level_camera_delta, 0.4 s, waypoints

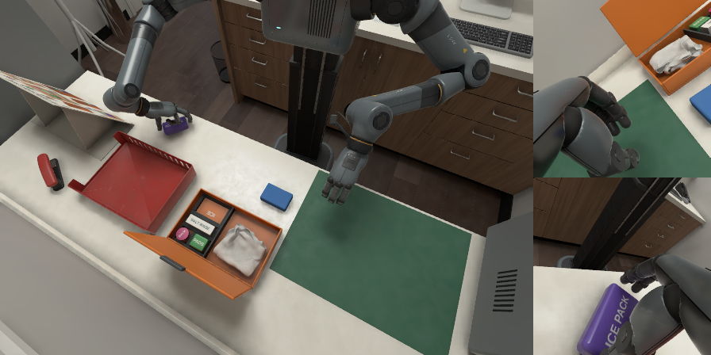R -403 770 638, 3 100 1, 93 -3 36, 96, tips 17 -13 122, 29 106 123, 6 107 125, -13 41 66. L 151 672 296, -9 98 -16, 46 18 87, 27, tips 17 -25 123, 25 -68 124, 6 -69 125, -15 -69 121. Base. Camera 800, -5 89 45, 100 5 0

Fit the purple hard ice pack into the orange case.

R501504500500500500499t500505501i499492502m500495500r500500499 L500500500500500500501t500500500i500500500m500501500r500501500 B500500500
